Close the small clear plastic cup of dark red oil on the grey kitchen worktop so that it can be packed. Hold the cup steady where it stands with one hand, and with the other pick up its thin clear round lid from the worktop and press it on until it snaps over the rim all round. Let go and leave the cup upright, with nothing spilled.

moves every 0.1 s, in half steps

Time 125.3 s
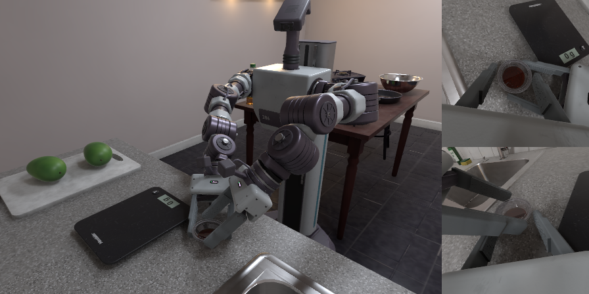C524 R491601365490538408401500511068e500564494 L489596365430571493491500600073e580547420

R500488515 L504486506
R503480525 L508470507
R503468542 L516450508
R506458556 L525434508
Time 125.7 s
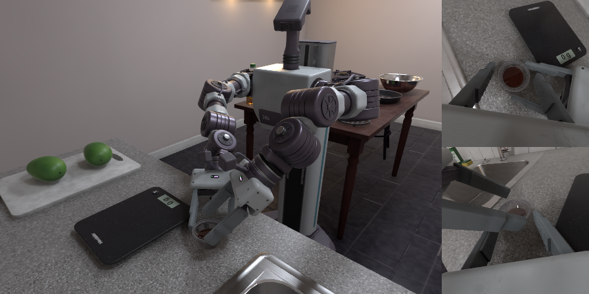C524 R492597368490538408401500511068e493559497 L490592365430571493491501600078e581544421

R506452567 L539428509
R509454570 L548430510
R509458570 L548444510
R509462566 L540458507
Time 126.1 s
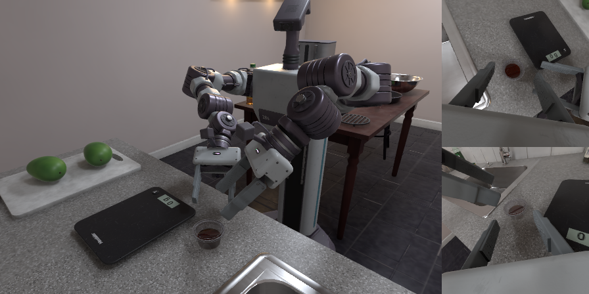C524 R493588381490538408401500511068e480548506 L498578365430571493490501600078e587536421

R506468556 L525472508
R503476546 L515482506
R502484533 L507492505
R502490522
